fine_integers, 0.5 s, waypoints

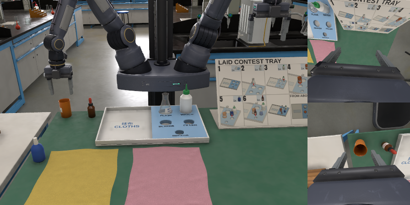R 248 -472 922, 0 0 -100, -1 100 0, 76. L 437 360 1188, 0 0 -100, 0 100 0, 110. Base. Camera 1477 -69 1404, -91 1 -41, 2 100 -2
24771,-47183,92249,-81,31397,-59,7582,43730,35963,118771,-2,-31395,9,11000,0,0,0

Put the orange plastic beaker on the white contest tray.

24987,-46716,87285,-84,31475,24,7282,43764,35960,118761,-1,-31406,12,11000,2,-3,0
